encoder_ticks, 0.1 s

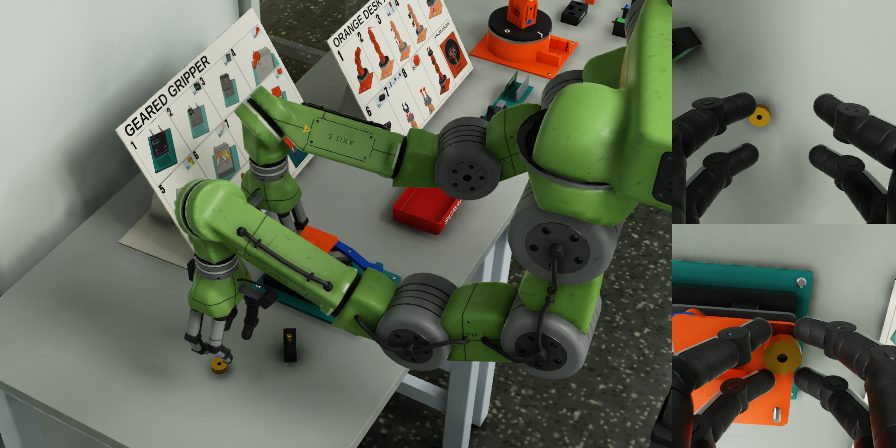R joints -21 38 9 59 130 134 147, 598 4 941, 0 0 -100, 100 8 0, 13, tips 18 -14 147, 18 14 147, -18 14 147, -18 -14 146. L joints 6 -1 56 58 117 151 20, 531 245 973, 0 0 -100, 1 100 0, 34, tips 19 25 147, 18 -25 147, -18 -24 147, -18 25 146. Torso joints 782. Base. Camera -109 1068 2130, 36 -65 -67, -88 -48 0
1805,2479,2147,2723,3527,3576,3718,13,18,-14,147,18,14,147,-18,14,147,-18,-14,146,2117,2040,2690,2713,3384,3768,2280,34,19,25,147,18,-25,147,-18,-24,147,-18,25,146,782,0,0,2048

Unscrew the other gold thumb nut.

1803,2485,2129,2734,3523,3578,3911,4,18,-9,147,18,9,147,-18,9,147,-18,-10,147,2117,2040,2690,2713,3384,3769,2280,34,19,25,147,18,-25,147,-18,-25,147,-18,25,147,782,0,0,2048
